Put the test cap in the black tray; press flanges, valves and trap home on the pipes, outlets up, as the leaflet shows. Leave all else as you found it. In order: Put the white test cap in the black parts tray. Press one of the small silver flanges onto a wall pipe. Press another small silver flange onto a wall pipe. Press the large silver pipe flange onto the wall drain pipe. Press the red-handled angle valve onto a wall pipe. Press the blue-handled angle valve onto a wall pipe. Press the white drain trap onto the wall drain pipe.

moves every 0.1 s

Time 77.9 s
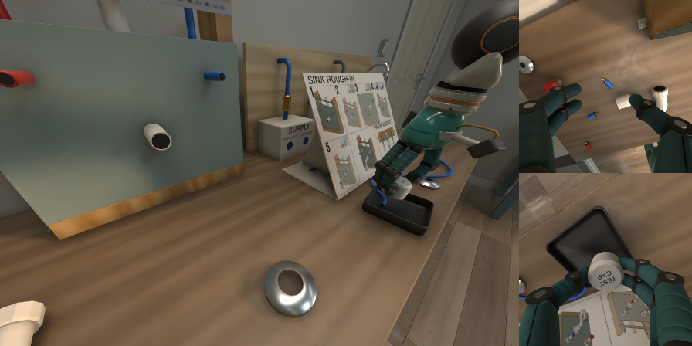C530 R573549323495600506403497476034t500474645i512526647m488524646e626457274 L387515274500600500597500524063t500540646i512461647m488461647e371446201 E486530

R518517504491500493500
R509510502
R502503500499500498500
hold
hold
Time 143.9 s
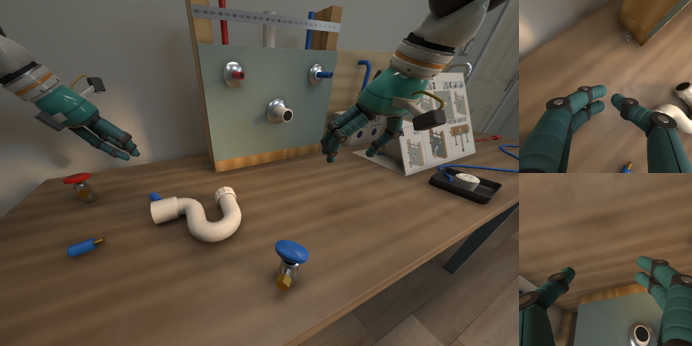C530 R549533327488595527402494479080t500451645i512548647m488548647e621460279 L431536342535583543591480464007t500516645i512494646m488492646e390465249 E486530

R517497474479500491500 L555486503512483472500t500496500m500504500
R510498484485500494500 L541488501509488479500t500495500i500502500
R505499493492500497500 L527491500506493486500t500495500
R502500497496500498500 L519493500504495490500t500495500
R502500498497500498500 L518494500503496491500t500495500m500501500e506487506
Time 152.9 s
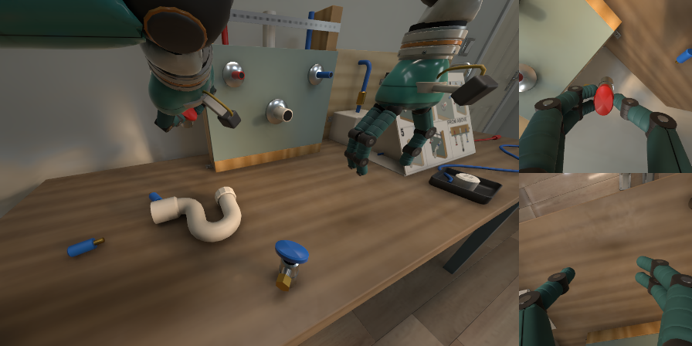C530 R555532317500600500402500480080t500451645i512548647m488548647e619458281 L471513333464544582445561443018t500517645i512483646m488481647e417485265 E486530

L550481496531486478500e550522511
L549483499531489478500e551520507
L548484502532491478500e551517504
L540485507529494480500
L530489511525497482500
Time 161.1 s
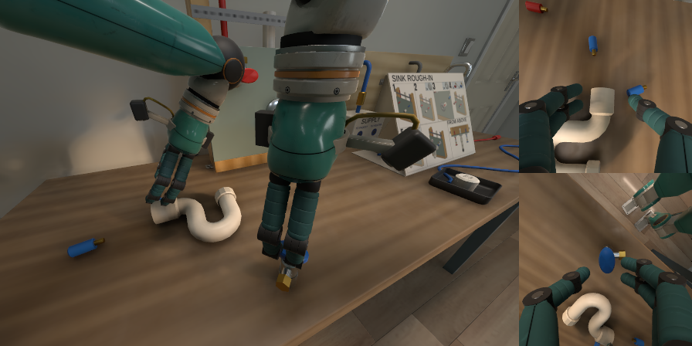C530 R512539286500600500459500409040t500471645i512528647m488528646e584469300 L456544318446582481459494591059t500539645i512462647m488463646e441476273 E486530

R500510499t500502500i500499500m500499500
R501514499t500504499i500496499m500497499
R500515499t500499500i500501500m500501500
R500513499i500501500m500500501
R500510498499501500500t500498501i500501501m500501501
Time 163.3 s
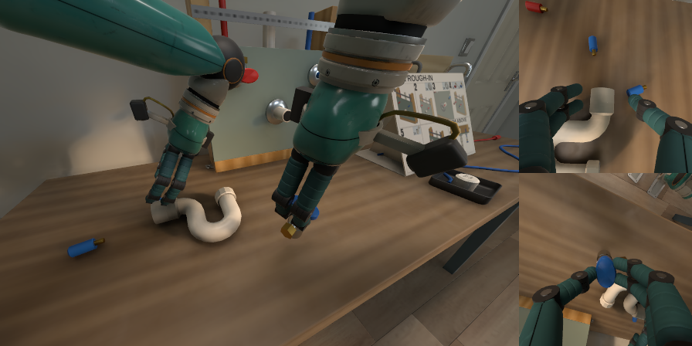C530 R518535296489597522429508430018t500482645i512516647m488517646e597468296 L456544318446582482459493591059t500539645i512462647m488463646e441476273 E486530

R522488545516531519500t500532483
R523490547514530522500
R524489547514528524500
R525487546513527526500
R526483544512525528500e534500470
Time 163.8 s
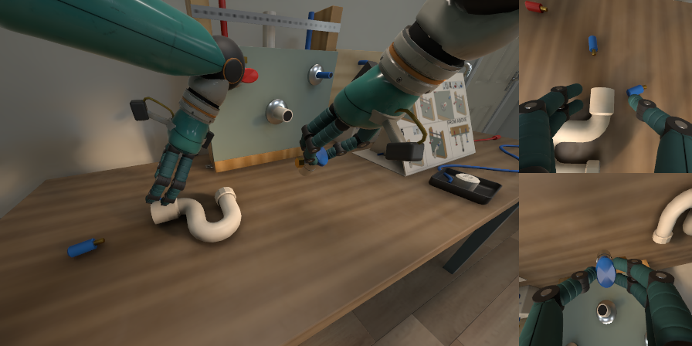C530 R529529319475581553404488474018t500482645i512516647m488517646e618469282 L456544318446582482459493591059t500539645i512462647m488463646e441476273 E486530

R527480542512524530500e530498470
R528476538511522532500
R529473534510519534500
R531473531509517535500
R531471529509514536500
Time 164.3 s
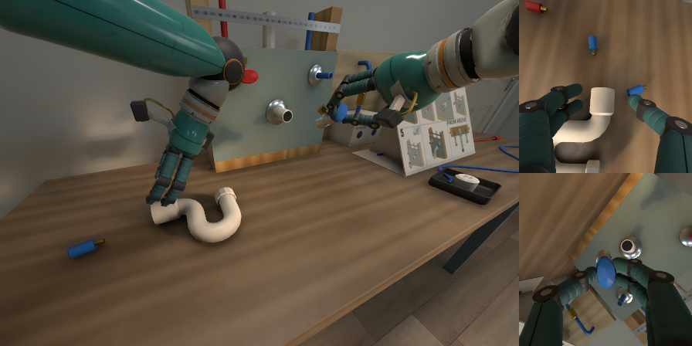C530 R545515343463546581428431506018t500482645i512516647m488517646e633469266 L456545318446582481459493591059t500539645i512462647m488463646e441476273 E486530

R528472530508512538500
R524476531508509538500
R518482530507506534500
R511488528506504529500e496547495
R505492523504503522500e491544499
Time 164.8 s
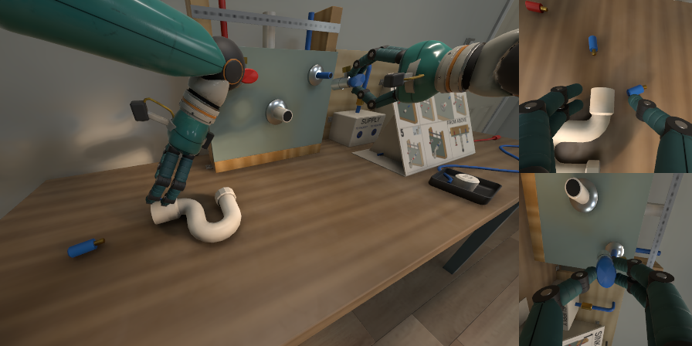C530 R557502359458509591485401503018t500482645i512516647m488517646e636484257 L456544318446582482459493591059t500539645i512462647m488463646e441476273 E486530

R502496517503502516500e490537500
R501497509e493522500
R500501502501500503500e497509500
Re500502499
R500500500t500531483m500473487
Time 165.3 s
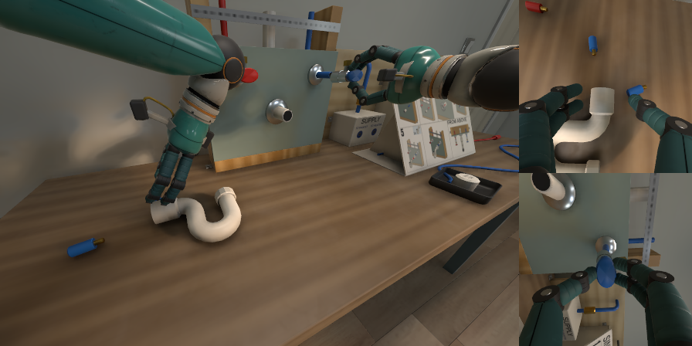C530 R557501364459500591501400500018t500482645i512516647m488517646e633494257 L456544318446582482459493591059t500539645i512462647m488463646e441476273 E486530

hold
R497499504502500503500
R495500507504499505500
R496502507503499504500
R497501506
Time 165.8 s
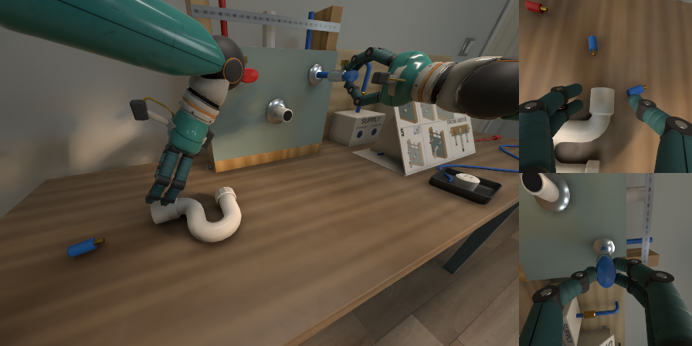C530 R556501366458495591505400497018t500482645i512516647m488517646e630501258 L456544318446582481459493591059t500539645i512462647m488463646e441476273 E486530

R497499505
R498500505
hold
R499500501
hold
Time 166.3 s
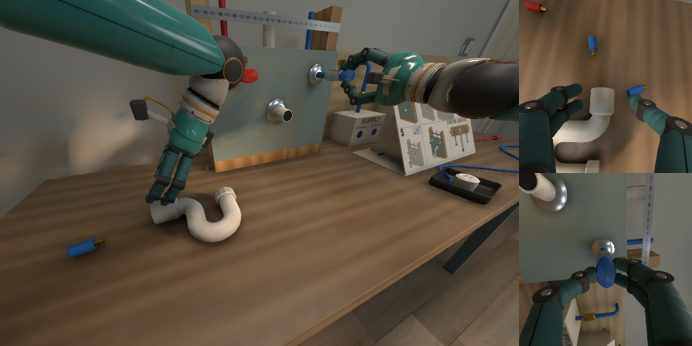C530 R555501368458494591506400496018t500482645i512516647m488517646e629502259 L456544318446582482459493591059t500539645i512462647m488463646e441476273 E486530

hold
R498500504
R497500508
R496500510
R495500511
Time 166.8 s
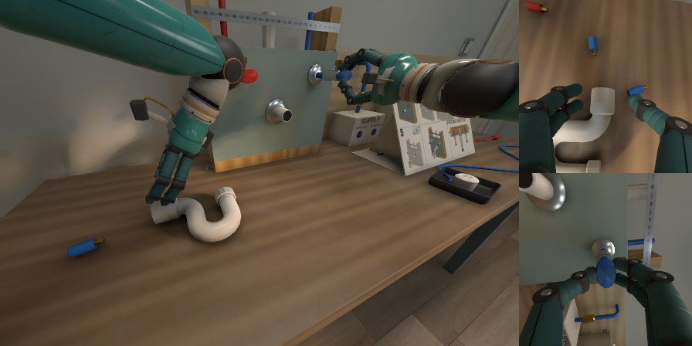C530 R554501371458494591506400496018t500482644i512516647m488517646e627503261 L456544318446582482459493591059t500539645i512462647m488463646e441476274 E486530

R495500511
R494500513
R493500516t500532483m500474488
R493500516
R495500513
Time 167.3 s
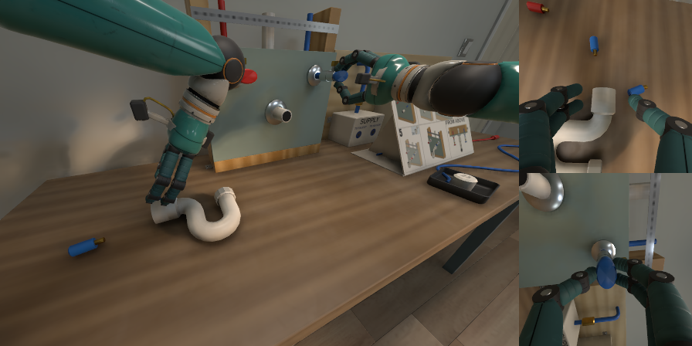C529 R553501373458494591506400496017t500482644i512517647m488517646e625503264 L456544318446582482459493591059t500539645i512462647m488463646e441476274 E486530

hold
hold
R497500507t500524488i500478491m500480492 L499507503
R499500503t500509497i500492498m500493498 L499513503t500496500i500503499m500503500
R499500503t500499500i500501500m500501500 L499520503t500498501i500502500m500501501
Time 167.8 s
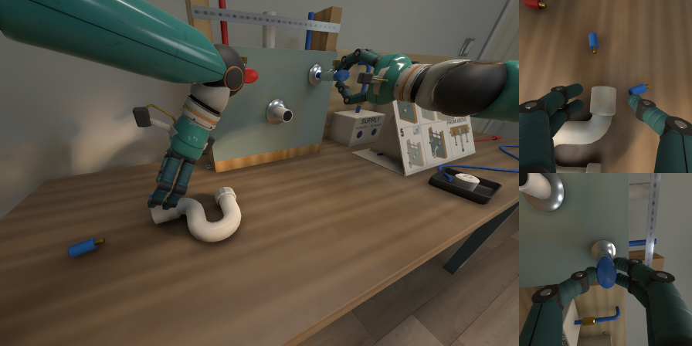C530 R553501372458494591506400496019t500482644i512518647m488518646e626503263 L456548318446582481459493591057t500537645i512464646m488464646e442478273 E486530

Rt500498500i500502500m500502500 L499523502t500495500i500504500m500504500
R498500503t500497500i500502500m500502500 L500522501t500501500i500500501m500499500
R499500501t500496500i500503500m500503500 L500518501t500501500i500499500m500499500
Rt500492501i500508500m500507500 L500513501m500499500
Rt500494501m500506500 L501510500
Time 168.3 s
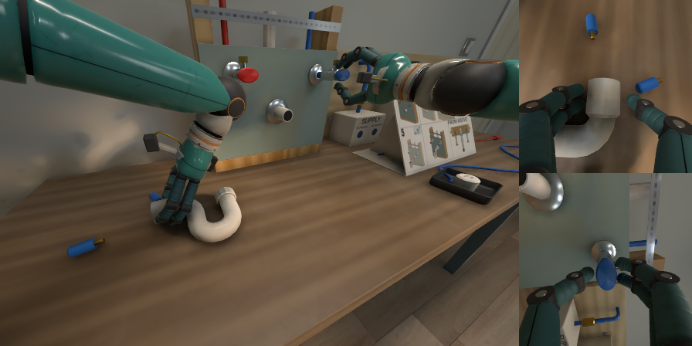C530 R553501373458494591506400496032t500475645i512524647m488524646e626503263 L456557318446582481459494591056t500537645i512464647m488464647e446484272 E486530

hold
hold
L499500500
hold
R501500499t500499500 Lt500496500i500504500m500504500
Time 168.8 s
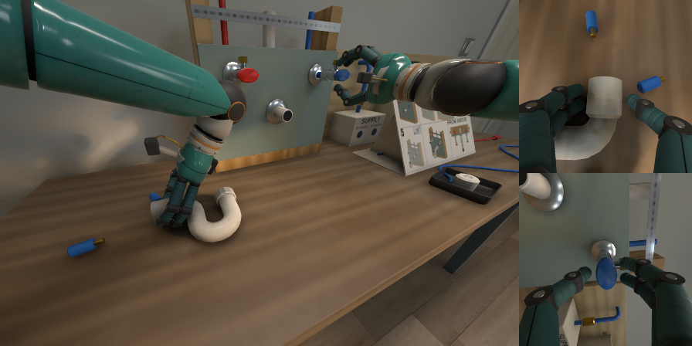C530 R553501373458494591506400496037t500473645i512527647m488527646e626503263 L456558318446582481459493591056t500537645i512464647m488464647e446485272 E486530

R505501490 L500501500t500495500i500505500m500505500
R509501481497500499500 Lt500495500i500505500m500505500
R512500474489500495500 L501501500t500495500i500505500m500505500
R514500472480500490500e529425493 Lt500495500i500505500m500505500
R513504475476500488500 L500500500t500495500i500505500m500505500
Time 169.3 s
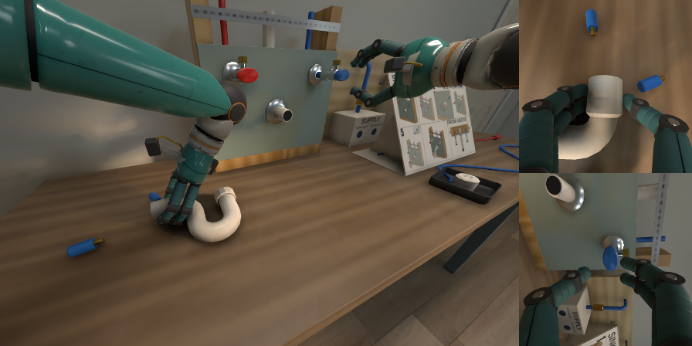C530 R559502361459517590496402517038t500472645i512527647m488527646e635485258 L456559318446582481459493591042t500530646i512471647m488471647e446485272 E486530

R510510479475500489500 Lt500498500i500505500m500505500
R511511483476500490500 Lt500494499i500505499m500505499
R511512484477500490500 Lt500480494i500514496m500514496
R511512484477501490500 Lt500468487i500524492m500524492
R511512480475501489500 Lt500465483i500527490m500527490
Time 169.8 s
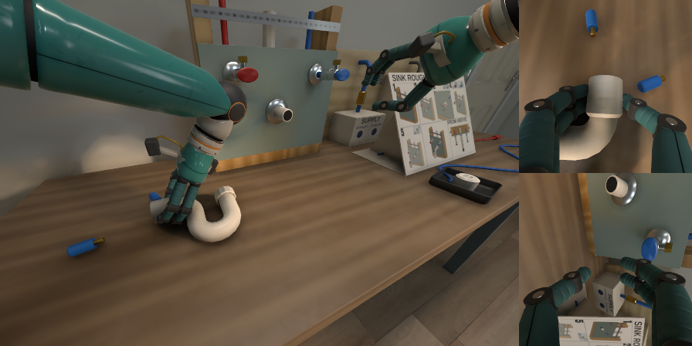C530 R565509351468560573478420556038t500472645i512527647m488527646e636456258 L456559318446582481459493591037t500527645i512472646m488473647e446485272 E486530

R513511476473500488500 L500499500t500465484i500528490m500528490
R514509472472499488500 L501492500501501499500t500466484
R515506469472500488500 L503484501502503498500i500529490
R515503468472500488500 L509478506508508494500m500529489e477477502
R515502469472500488500 L518475509515513489500
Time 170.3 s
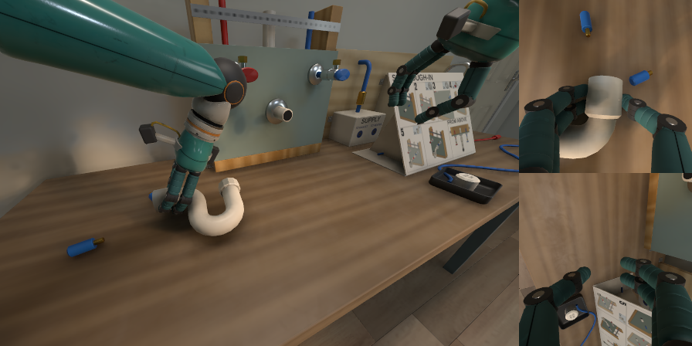C530 R574513334486593533464464586038t500472645i512527647m488527646e634452260 L459551320450587494466487593037t500526645i512472646m488473647e440480273 E486530

R513501473475500489500 L526478513518516487500
R511502477478500490500 L532486518519518486500
R509503484483501492500 L535492522519518487500
R507503490488501494500 L537494523520518488500
R504503494493500497500 L538495523521518488500
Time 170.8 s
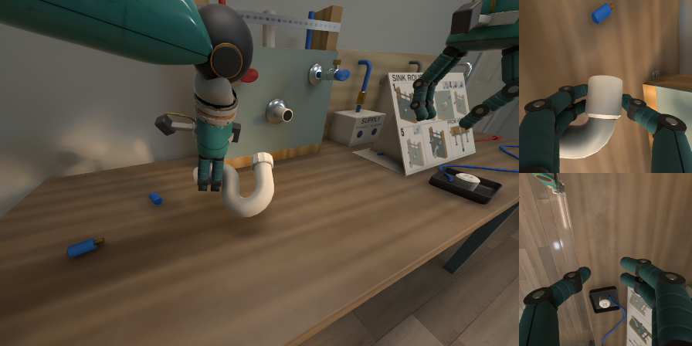C530 R579514324500600501462499592038t500472645i512527647m488527646e630454267 L478545332477589540491457590037t500526645i512472647m488473647e430473272 E486530

L539494523521518489500
L540492523522518490500
L541489521523518490500
L540486518523517490500
L539483515523517490500
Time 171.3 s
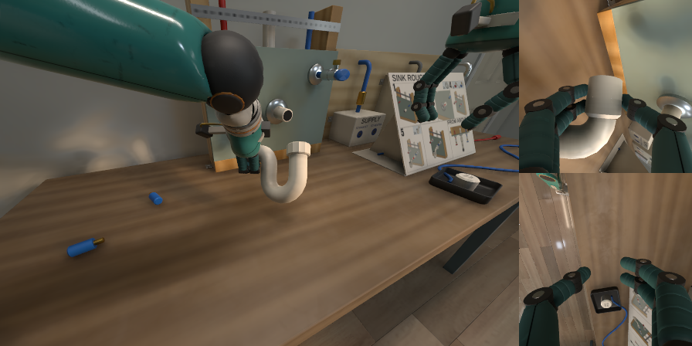C530 R580514323500600500462500592038t500472645i512527647m488527646e630455268 L501538344511565575506424565037t500526644i512472647m488473647e429478271 E486530

L539481513524517491500
L537481513525516492500t500468485i500529489
L534481515525515492500
L532483517525514492500
L524487519523512492500
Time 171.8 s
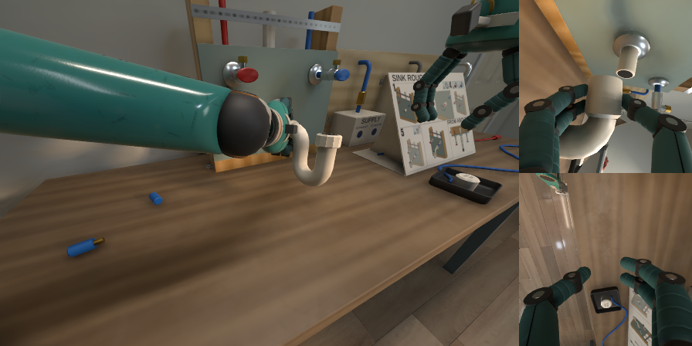C530 R580514323500600500462500592038t500472645i512527647m488527646e630455268 L519528352539527588506404527037t500526644i512472647m488473647e432491269 E486530

L516492520520510493500
L508496519516508495500
L503500516512506497500
L500502510
hold
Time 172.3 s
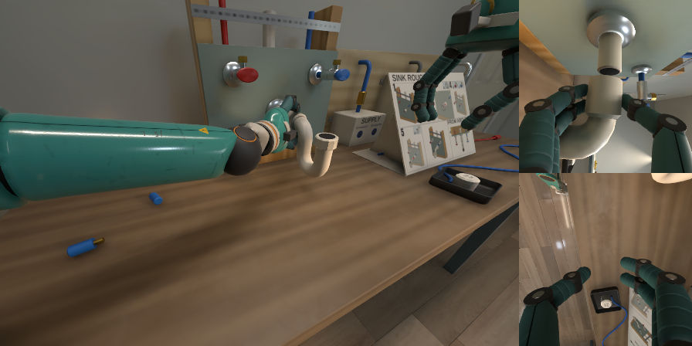C530 R580514323500600500462500592038t500472645i512527647m488527646e630455268 L524525360552501585500400501037t500526644i512472647m488473647e438506263 E486530

hold
hold
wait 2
L498497504499498497500
L497495508498496494500
L497496508
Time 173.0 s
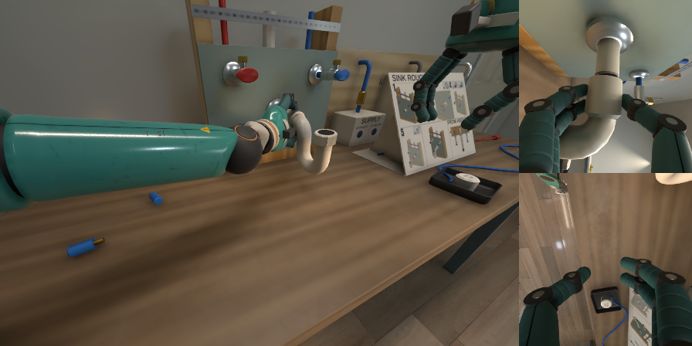C530 R580514323500600500462500592038t500472645i512527647m488527646e630455268 L523524362549500587496400502037t500526644i512472647m488473647e440506263 E486530

L498499506
L497499506
L498500506
L498500504
L499500501
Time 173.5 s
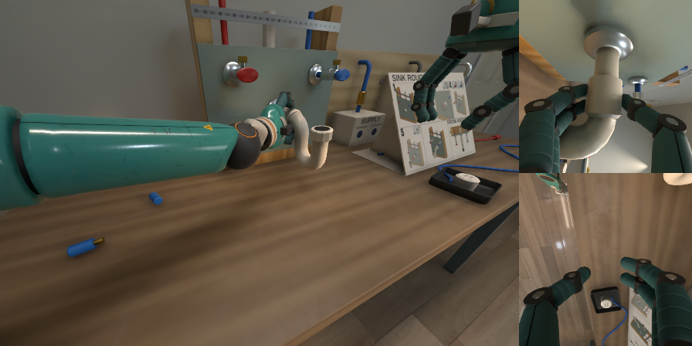C530 R580514323500600500462500592038t500472645i512527647m488527646e630455268 L522523365549499587495400502037t500526644i512472647m488473647e441506264 E486530

hold
hold
L498500503
L497500506
L496500508
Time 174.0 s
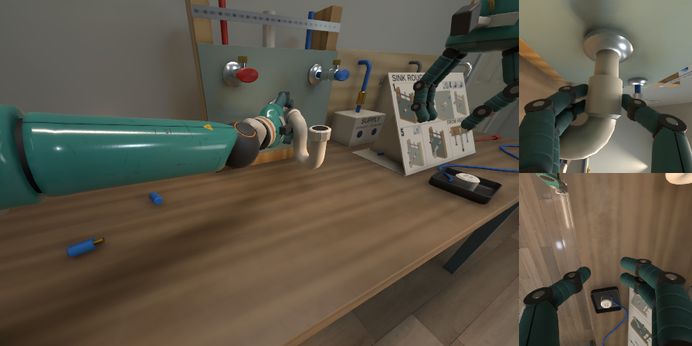C530 R580514323500600500462500592038t500472645i512527647m488527646e630455268 L521523367549499587495400502037t500526644i512472647m488473647e442506264 E486530

L496500508
L496500508t500468486m500530488
L496500508
L495500508
L493500511
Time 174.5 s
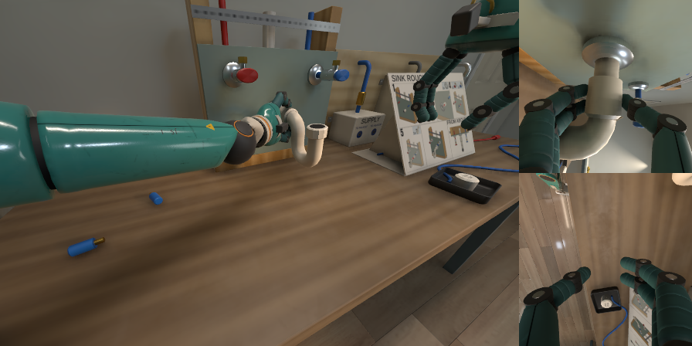C530 R580514323500600501462500592038t500472645i512527647m488527646e630455268 L520524370549499587495400502036t500526644i512472646m488473647e444506264 E486530

hold
Lt500467485i500528490m500528490
hold
hold
L496500505t500474490i500522494m500522494
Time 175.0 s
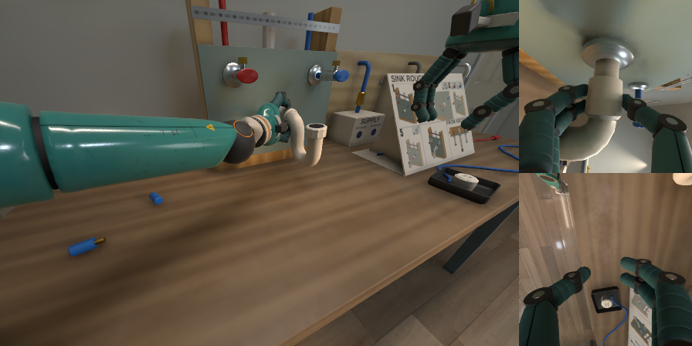C530 R580514323500600501462499592038t500472645i512527647m488527646e630455268 L520523370550500587495400503036t500526644i512472646m488473646e444506265 E486530

L497500502t500491498i500508499m500508499
L498500502t500501500i500499500m500499500
L498500502t500502500i500498500m500498500
L497500502t500503500i500497500m500497500
L497500499t500503500i500497500m500497500
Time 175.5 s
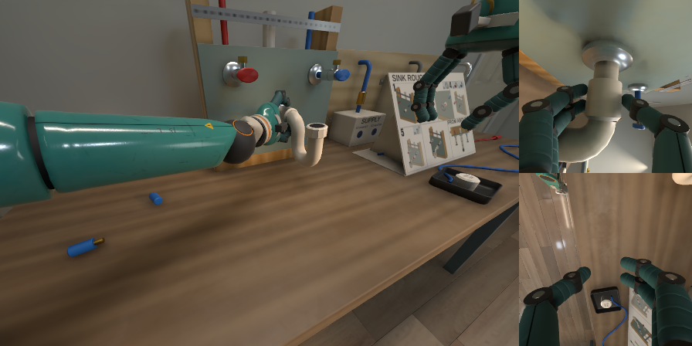C530 R580514323500600500462500592038t500472645i512527647m488527646e630455268 L520523370549500587495400502043t500529645i512469647m488470647e444506264 E486530

L494500491t500513500i500489499m500488499
L490500481t500518501i500485500m500484500
L485500468
L482501458
L483501456
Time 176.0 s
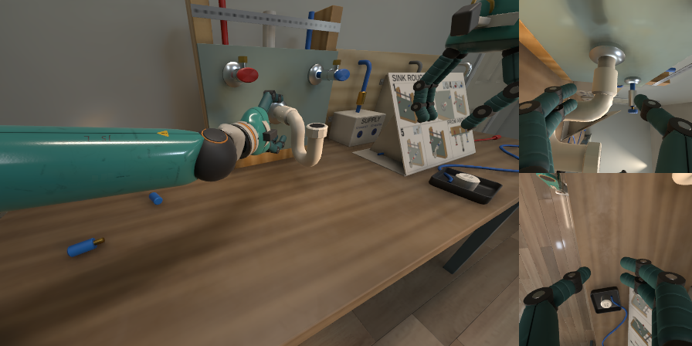C530 R580514323500600500462500592038t500472645i512527647m488527646e630455268 L513524357548500588495400503075t500547646i512455647m488454647e428507260 E486530

L488500459
L492500467
R500500500 L495500477
L497500488
hold
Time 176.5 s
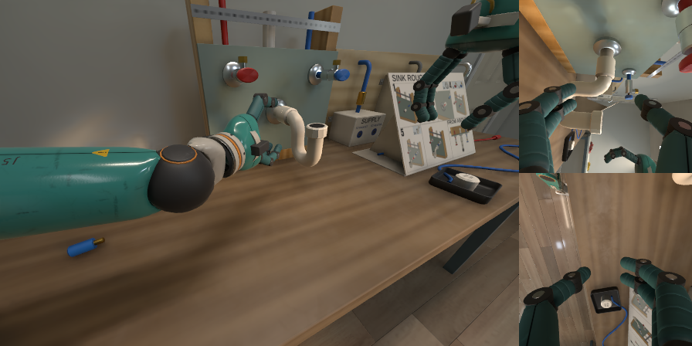C530 R579514323500600500462500592038t500472645i512527647m488527646e630455268 L508524341548500588495400503077t500548646i512454647m488453647e416509255 E486530

hold
hold
hold
hold
hold
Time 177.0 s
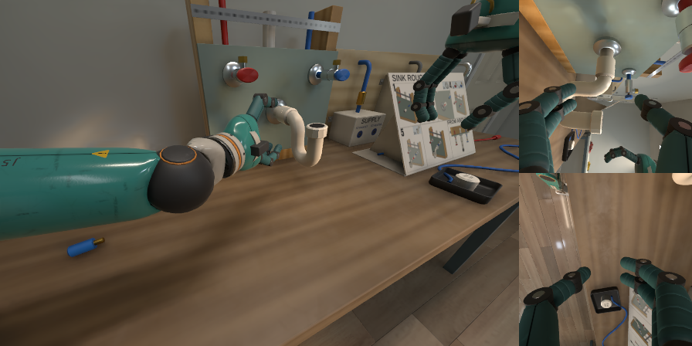C530 R579514323500600500462500592038t500472645i512527647m488527646e630455268 L509524341549500587495400502077t500548646i512454647m488453647e416509254 E486530

hold
hold
hold
hold
hold
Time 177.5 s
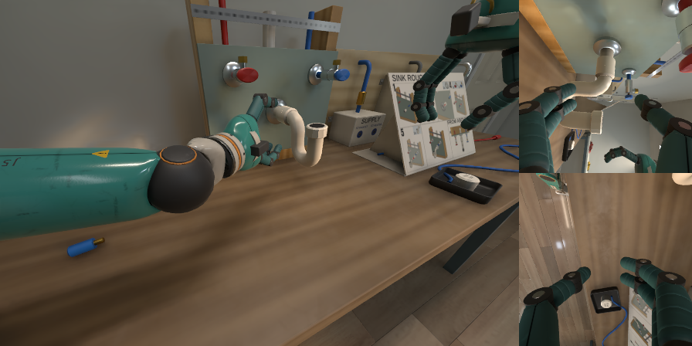C530 R579514323500600500462500592038t500472645i512527647m488527646e630455268 L509524341549500587495400503077t500548646i512454647m488453647e416509254 E486530

done
